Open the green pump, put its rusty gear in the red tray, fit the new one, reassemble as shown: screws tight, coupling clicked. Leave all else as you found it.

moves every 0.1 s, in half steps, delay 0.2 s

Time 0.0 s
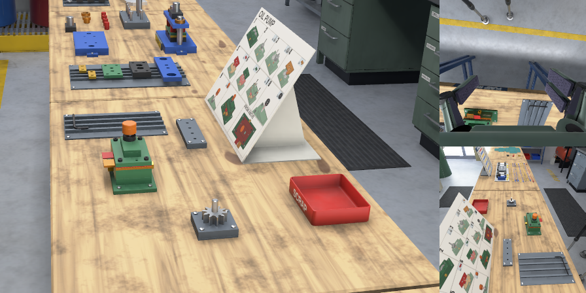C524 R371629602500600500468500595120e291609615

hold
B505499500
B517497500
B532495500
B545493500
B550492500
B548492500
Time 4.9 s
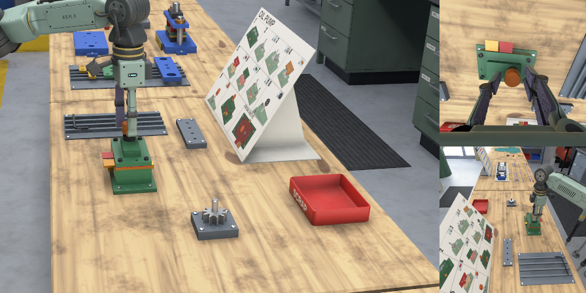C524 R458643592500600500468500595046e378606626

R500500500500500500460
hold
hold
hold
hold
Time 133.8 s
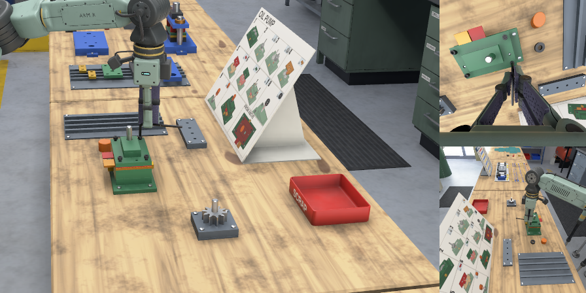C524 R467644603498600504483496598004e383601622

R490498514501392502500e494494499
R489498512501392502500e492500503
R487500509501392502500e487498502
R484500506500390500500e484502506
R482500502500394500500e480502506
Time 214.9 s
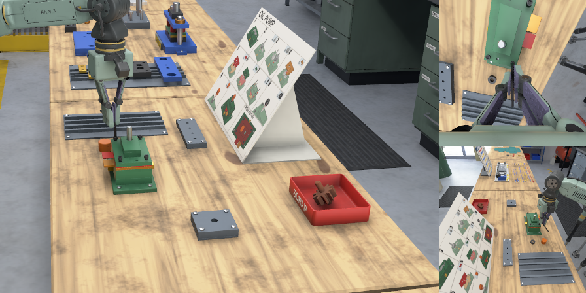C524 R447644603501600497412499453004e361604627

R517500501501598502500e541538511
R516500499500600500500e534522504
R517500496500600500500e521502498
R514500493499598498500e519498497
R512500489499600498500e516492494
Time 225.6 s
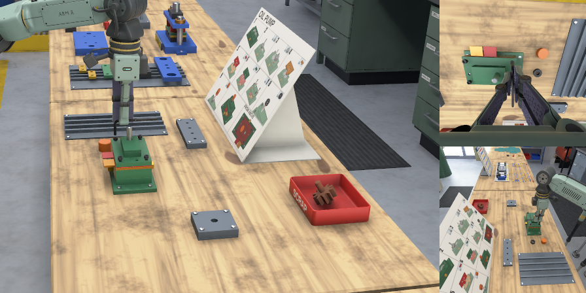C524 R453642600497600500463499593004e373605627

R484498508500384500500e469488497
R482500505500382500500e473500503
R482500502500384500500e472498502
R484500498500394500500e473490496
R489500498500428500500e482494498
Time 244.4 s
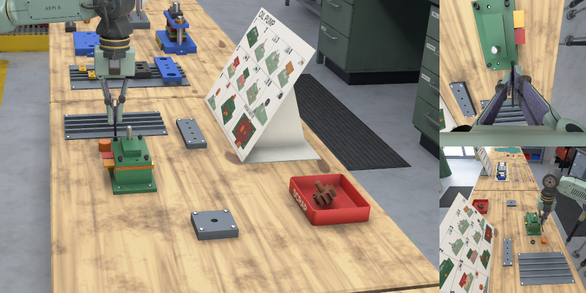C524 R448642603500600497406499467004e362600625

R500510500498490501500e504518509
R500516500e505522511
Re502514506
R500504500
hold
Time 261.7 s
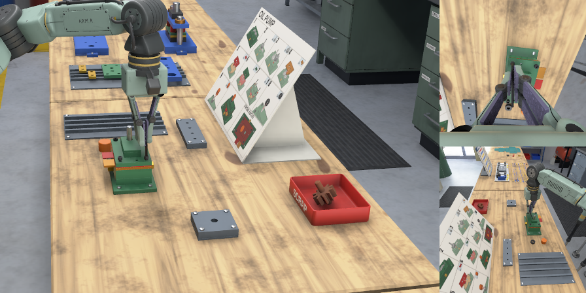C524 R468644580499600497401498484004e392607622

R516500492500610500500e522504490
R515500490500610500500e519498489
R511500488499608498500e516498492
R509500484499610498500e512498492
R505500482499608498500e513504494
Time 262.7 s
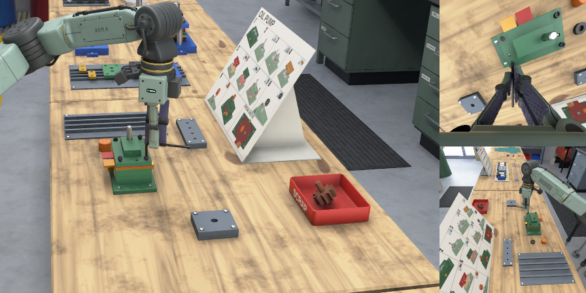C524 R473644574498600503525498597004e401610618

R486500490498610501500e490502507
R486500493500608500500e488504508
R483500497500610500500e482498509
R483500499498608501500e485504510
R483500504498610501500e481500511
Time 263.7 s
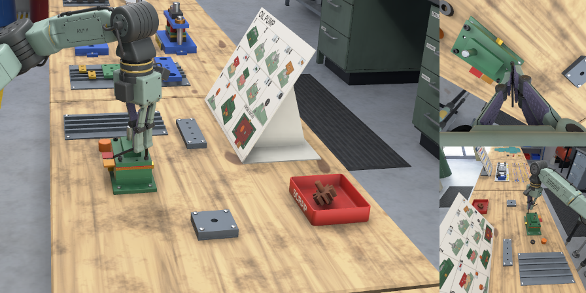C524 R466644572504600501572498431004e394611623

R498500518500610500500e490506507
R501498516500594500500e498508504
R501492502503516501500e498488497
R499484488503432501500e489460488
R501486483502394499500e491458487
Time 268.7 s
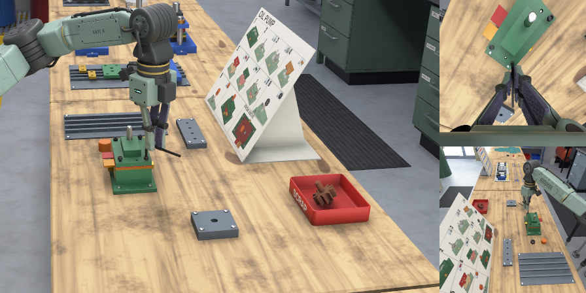C524 R472644572499600504576498565004e401610619

R483500497500610500500e487504509
R483500499499608503500e482500509
R483500504499610503500e482502509
R486500507500608500500e481502511
R487500509500608500500e482506512
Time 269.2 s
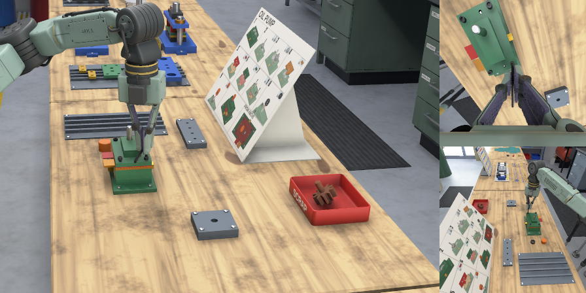C524 R468644571503600502597498477004e397610621

R489500512501610502500e479498509
R491500516501610502500e487506509
R494500516500608500500e486502507
R499500517500608500500e493510507
R500498514502594499500e506522506
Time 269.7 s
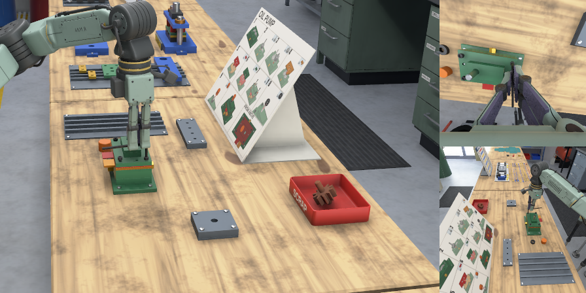C524 R464644575503600498519498402004e391612624

R501492502503516501500e502498499
R499484488502432499500e491462489
R501486483502394499500e487450484
R503496483500388500500e496462486
R510500486500384500500e499464484
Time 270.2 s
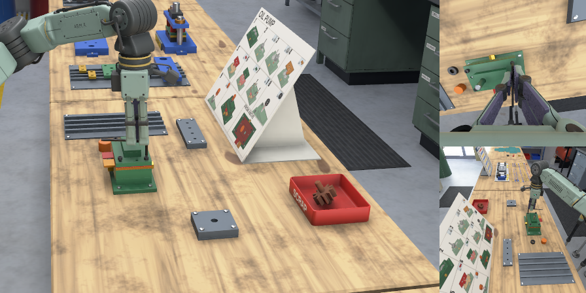C524 R464642575503600499516499401004e391610624

R513500487500382500500e498458479
R514500488500384500500e509478484
R516498492502382499500e522500490
R519500497499382498500e519498489
R518500502499384498500e518500491
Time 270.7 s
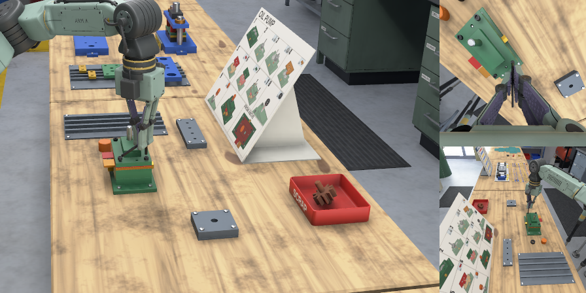C524 R468642571502600503598499481004e393601618

R516500506500382500500e516502492
R517500508500382500500e517504493
R514500510502386499500e510498493
R509500513502384499500e505500497
R507500517500380500500
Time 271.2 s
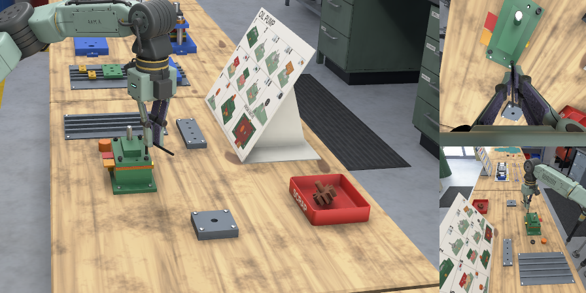C524 R472642573499600503562498579004e398601616

R505500518499380498500e497500502
R501500519500382500500e489496505
R495500518500384500500e487502509
R491498516500384500500e486506512
R488500515500382500500e482506512
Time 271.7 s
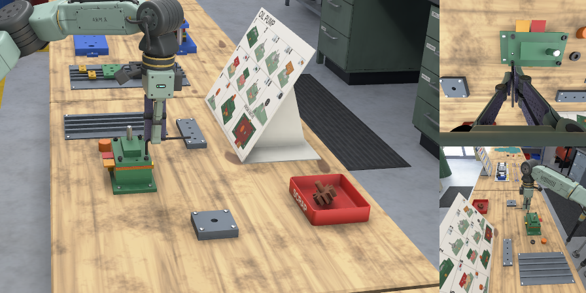C524 R473642578496600500456498590004e396600617

R485500510500382500500e477496508
R483500507500382500500e480508513
R482500502500384500500e477504513
R484500501500388500500e469480501
R487500499500422500500e477480498
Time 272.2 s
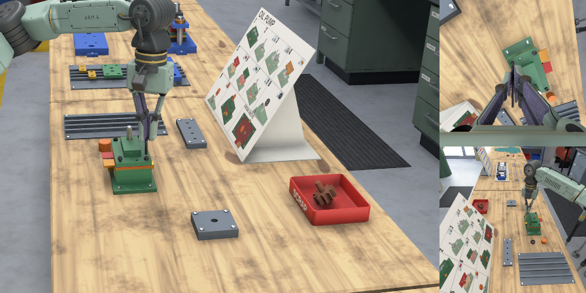C524 R469642580498600497400498499004e390601620

R494502499500462500500e489500505
R499510498498486501500e504518509
R500516500e507524510
R500512500e504516507
Re502508503
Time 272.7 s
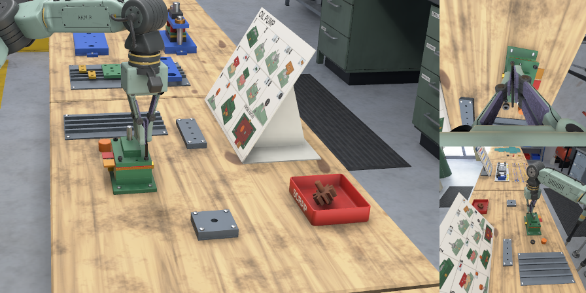C524 R467644580499600496408498461004e388602621

hold
hold
R508500502500548500500
R516500502500596500500e533532502
R519500499500614500500e538534499
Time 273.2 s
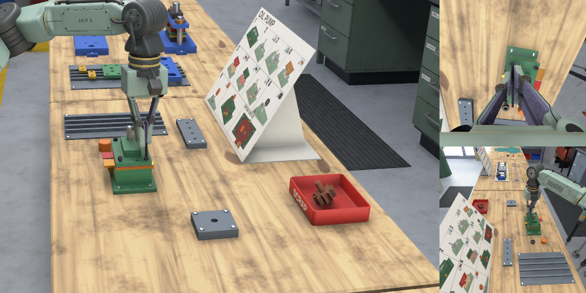C524 R467644580499600496406498465004e388603621

R518500495500614500500e537534497
R516500492499614498500e529520493
R514500488499614498500e519502489
R510500486499612498500e519506492
R509500484500612500500e513494491
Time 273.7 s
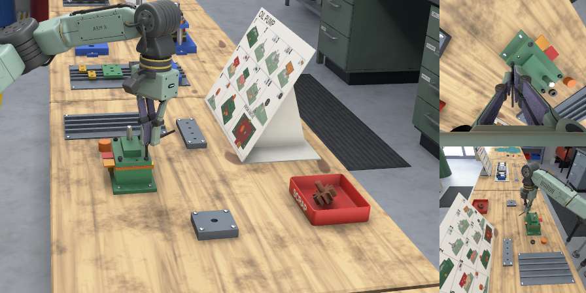C524 R472644579496600499425498566004e398610621

R505500482500614500500e512498492
R501500483499614498500e504492495
R498500482497614499500e502498499
R493500483498614501500e503506501
R490500485500612500500e498502501
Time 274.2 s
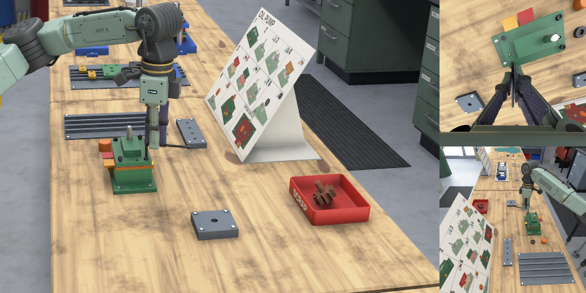C524 R473644574498600503532498595004e401609618

R488500489500612500500e494506506
R484500491498612501500e486498507
R484500494498612501500e487502509
R482500498500616500500e481498511
R482500502500614500500e483508511
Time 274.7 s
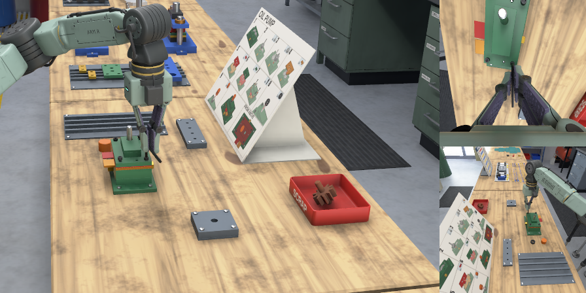C524 R470644571501600503596498529004e400610619

R484500506499614503500e481502511
R485500510499612503500e486512512
R488500511500604500500e482502509
R491500511500594500500e484504508
R493500512501582502500e489500505
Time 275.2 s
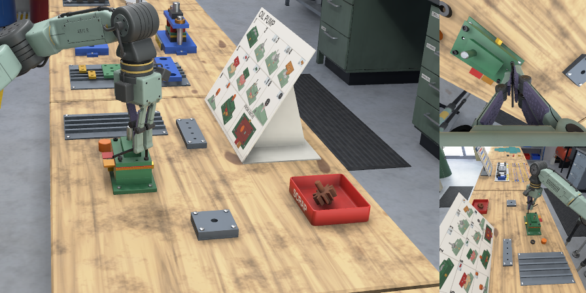C524 R465644573504600500565497424004e393612623

R495500511503574501500e488494503
R498500511502570499500e496508505
R499500510500570500500e502518506
R502500511501568502500e496496501
R502500511501562502500e496496501
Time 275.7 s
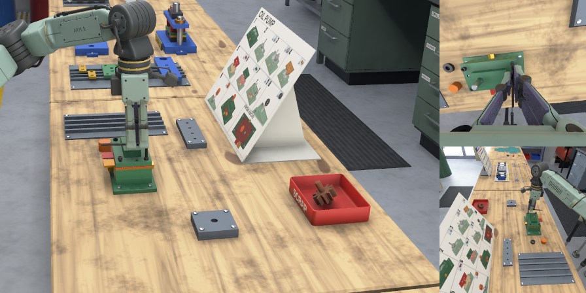C524 R464644576503600498501498400004e392613625

R501500504500526500500e496498501
R499500498502490499500
R499492496502468499500
R500484493500452500500e493472493
R502486489500426500500e493468490
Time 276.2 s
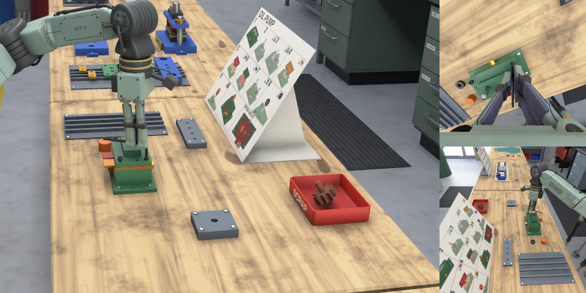C524 R464644576503600498484498401004e391612624

R502496484500402500500
R506500484500390500500e493460483
R509500484500382500500e499464481
R513498487499382498500e514488488
R515500490499382498500e522500490
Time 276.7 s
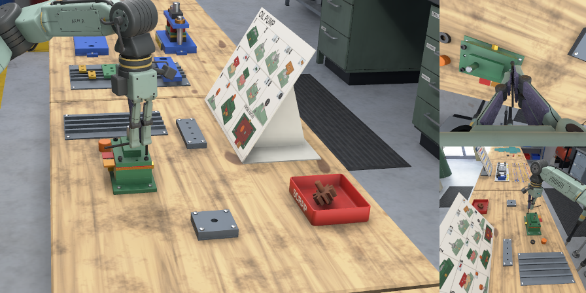C524 R465642573503600501562499422004e389603621

R518500495500382500500e528508491
R518500498500386500500e521498488
R514502500500410500500e517504493
R508502502502438499500e513510498
R506510501500466500500
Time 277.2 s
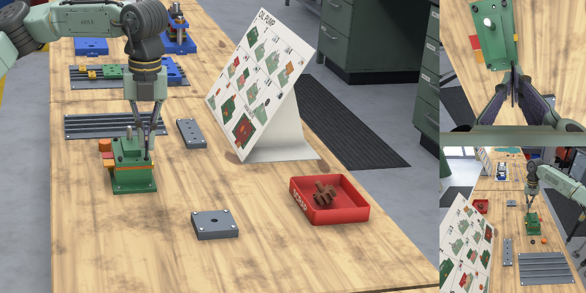C524 R470642571501600503598498518004e395601618

R503516501
R500512500
hold
hold
R494500499499530498500
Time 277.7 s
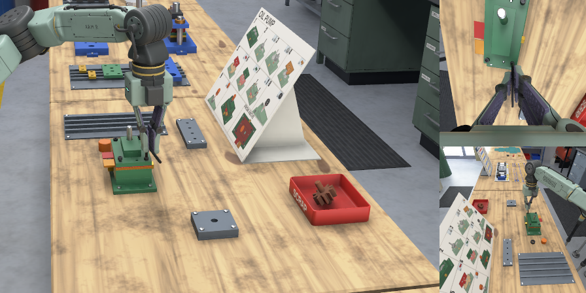C524 R471645571500600504592498538004e397603618

R490500499501560497500e496520512
R490498499499564498500e496520512
R490498499500558500500
R491500501500558500500
R491500501500556500500
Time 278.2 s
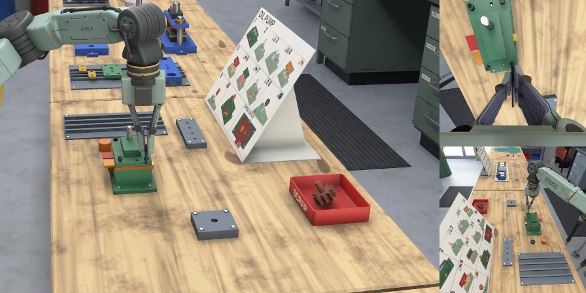C524 R469644571503600503600497498004e396608620

R494500502501542502500e501512504
R496500501501528502500
R497500502500524500500
R497500502500524500500
R497500502500524500500
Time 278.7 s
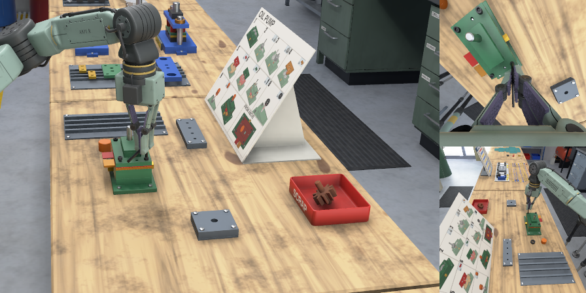C524 R467644571504600502595497468004e396611622

R497500502500522500500
hold
hold
R500500500501494502500
R502500499501478502500
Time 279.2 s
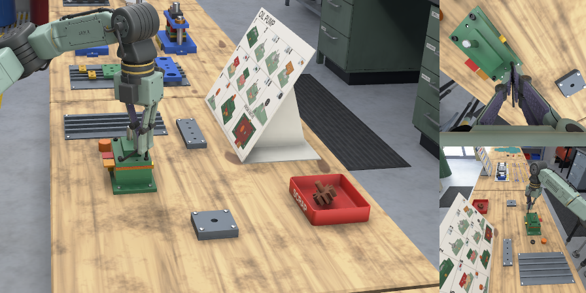C524 R467644572504600501590496457004e396613622

R506492498500466500500e499476491
R506482498500458500500e497466488
R506470498500456500500
R506466498499450498500
R504472499497424499500e490460485
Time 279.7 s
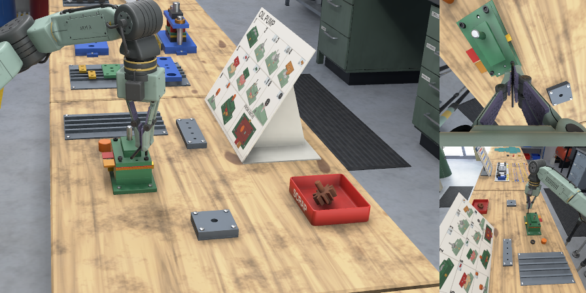C524 R468641571503600502599497486004e396607620

R500482500496400501500e482452483
R493486504497386502500e487472492
R487490506498386501500e487486499
R483496507498384501500e487498506
R478500507498384501500e483498507
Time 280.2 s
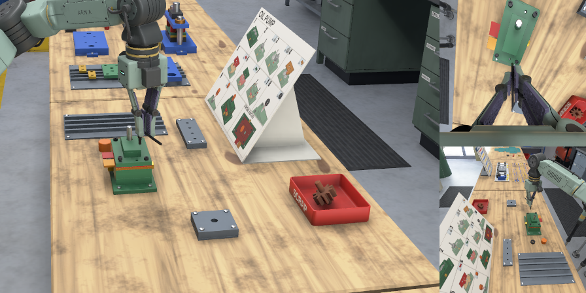C524 R468636572501600501578498562004e394600617

R478504510499382503500e481500508
R477508513501386504500e482504509
R479510512499386503500e479498509
R479512512499386503500e481504511
R483516511502400503500e483502507
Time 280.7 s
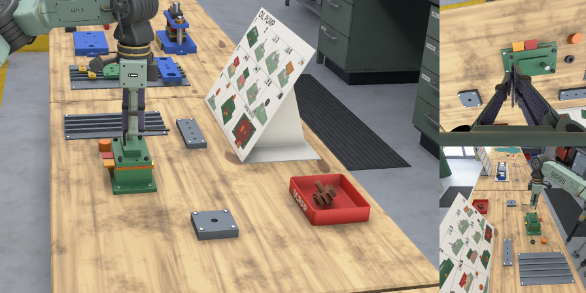C524 R461637574498600500470499595004e388599619

R489520509502422503500e489504505
R495516503501454502500e498514508
R498514501e507522510
R500516500500498500500e507518507
R500516500
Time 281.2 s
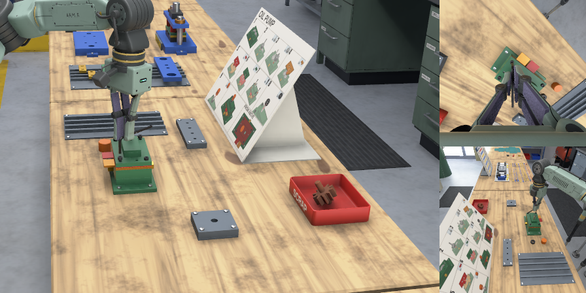C524 R458641576496600499422497562004e386602622

R500510500
hold
hold
R506502494501548502500
R508502487501596502500e537534502
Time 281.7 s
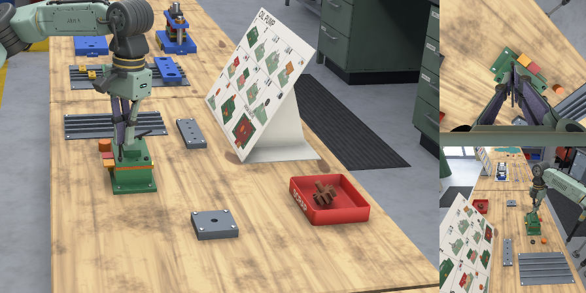C524 R458643576496600499421497562004e386603622

R509502484500612500500e533530499
R503500483500610500500e515508497
R501500483500612500500e511506498
R498502482500614500500e503500498
R494502484498612501500e501506502
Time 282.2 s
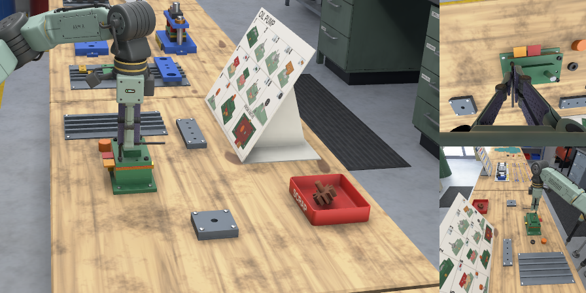C524 R460644573497600504499496600004e392608622

R491502487498612501500e496506505
R488502489500612500500e489500505
R484502491500612500500e486502507
R482502495500614500500e482504509
R483502499498614501500e483510511
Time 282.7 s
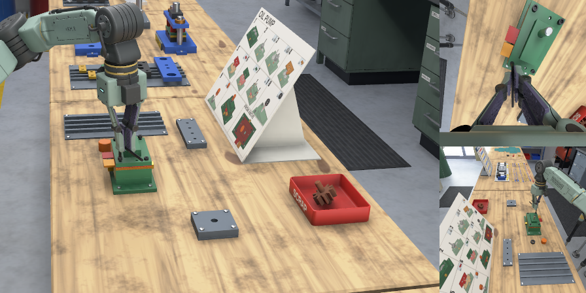C524 R458644569502600505587496549004e392609622

R483500504499614503500e482512512
R484502506501614502500e478504510
R485502510501614502500e478504510
R487500513500614500500e478506510
R491500516500614500500e478502507
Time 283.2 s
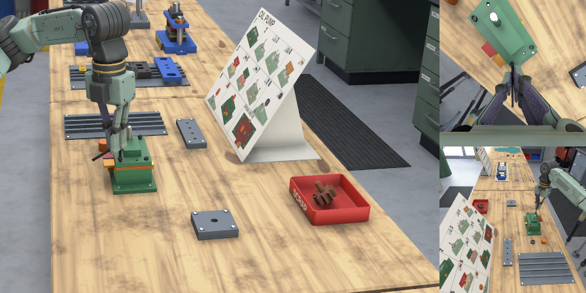C524 R453644569505600500578496438004e386611626

R494500516502616499500e490512507
R498500518503612501500e496510505
R501498516501598502500e502510503
R501490502500516500500e495484496
R499484488502430499500e482452488
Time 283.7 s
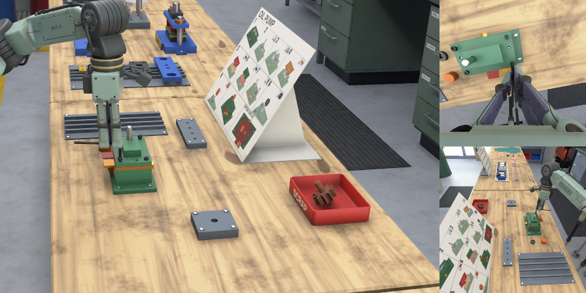C524 R451644573502600496494496400004e383613627

R502486482502394499500e483446485
R506496484499390498500e486452483
R510500486500388500500e489452481
R511500488500388500500e505470482
R512498489500386500500e519492489
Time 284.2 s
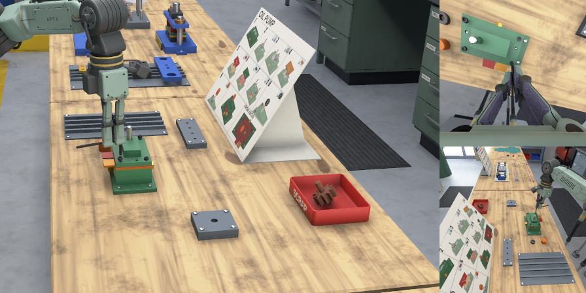C524 R452642570504600499559497419004e380603624

R516500494499386498500e527506494
R518500498500382500500e530508494
R519500499500382500500e528502491
R518500505500382500500e519496489
R516500509500382500500e517502493
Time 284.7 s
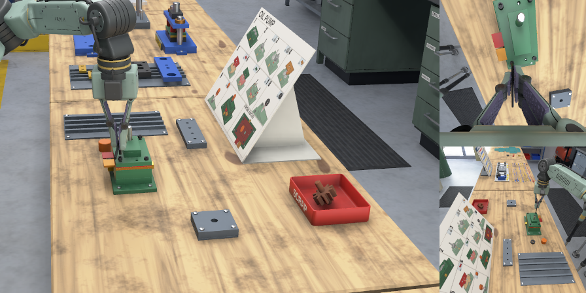C524 R456641568503600503599497515004e385600621

R512500511500380500500e511498495
R512500514502380499500e507496496
R507500517502382499500e502500499
R503500519500382500500e494498502
R498500518500382500500e492502506
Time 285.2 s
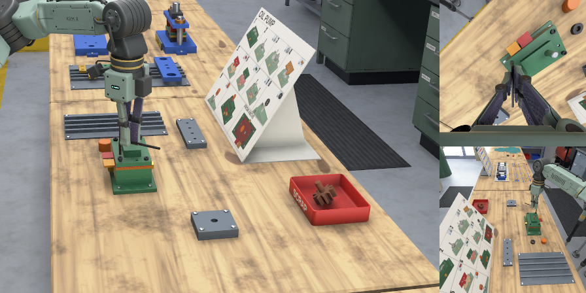C524 R460641572498600504519496598004e389600619

R495500518500384500500e486496504
R494500513500396500500e481494503
R492500510500414500500e491510508
R494500506500442500500e497516509
R498504504500468500500e497508507
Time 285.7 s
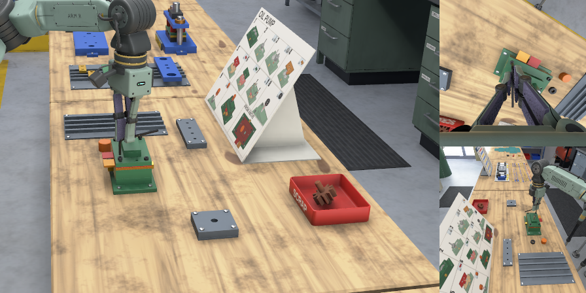C524 R459641576495600501433496574004e386599620

R498510501500488500500
R500514500
R500512500
hold
hold
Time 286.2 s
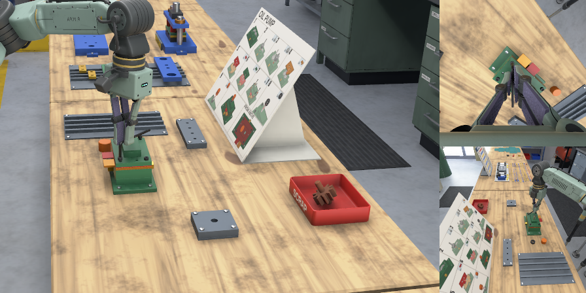C524 R458644576495600499418497557004e385602622

R506500494500548500500
R509500489500596500500e534536504
R509500484500614500500e537538502
R505500482499616498500e523520499
R501500483499614498500e512506497
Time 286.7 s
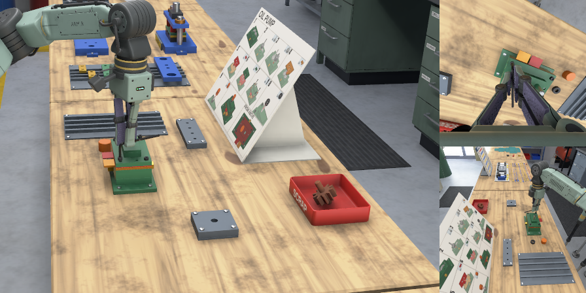C524 R460644575495600502453496588004e389606622

R498500482500614500500e506502498
R494500484498616501500e504506499
R490500485498616501500e496496501
R487500487500614500500e496506505
R486500490500616500500e490504507
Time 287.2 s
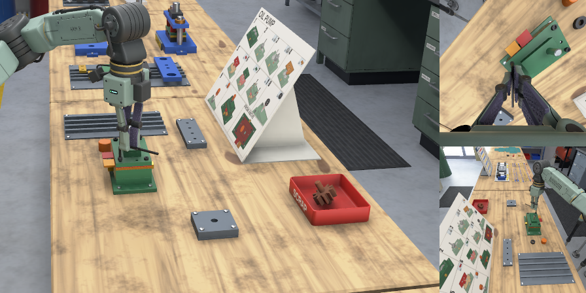C524 R459644570500600504564497576004e392609622

R484500494499616503500e484500506
R482500498499616503500e482506509
R482500502500616500500e481506511
R483500507500614500500e479508512
R485500510500612500500e481510511
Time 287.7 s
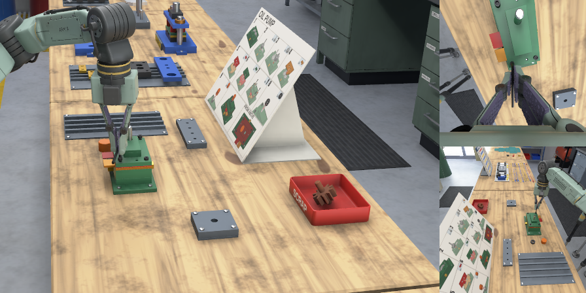C524 R455644568504600502597497477004e388610625

R489500512501614502500e478500507
R491500516501616502500e487512509
R494500516500616500500e488512508
R497500517500612500500e492508506
R500498514502598499500e495504503
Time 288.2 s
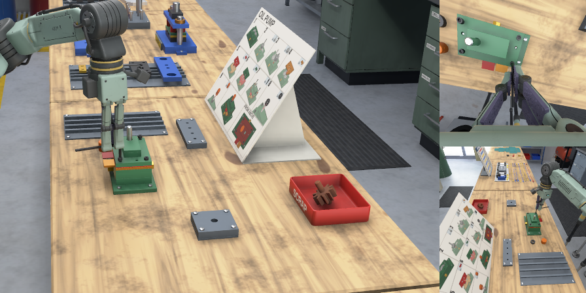C524 R451644571503600497535496407004e384613627

R501492504502526499500e491480497
R501484490502438499500e479448487
R502486484502394499500e484448484
R503496483500388500500e488452482
R509500484500390500500e487446477
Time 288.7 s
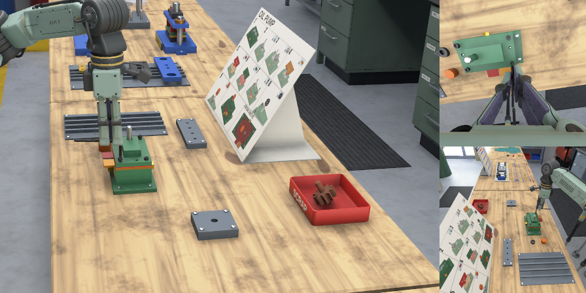C524 R451642572503600498519497402004e381608626

R513498487500388500500e502466482
R513498491499386498500e522498493
R517500493499384498500e529512497
R517500496500382500500e533512495
R517500501500382500500e529506493
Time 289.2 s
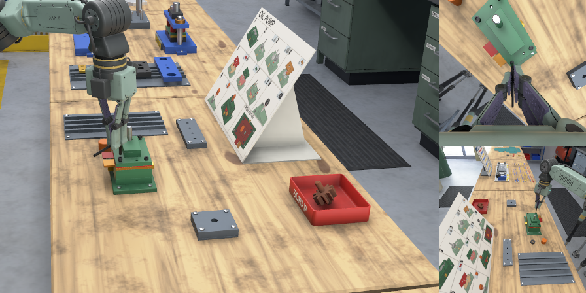C524 R455641568504600502598497480004e383600622

R518500505500382500500e519496492
R517502508500382500500e516498492
R514500510500384500500e511500495
R512500514500382500500e504496495
R507500517500380500500e502500499
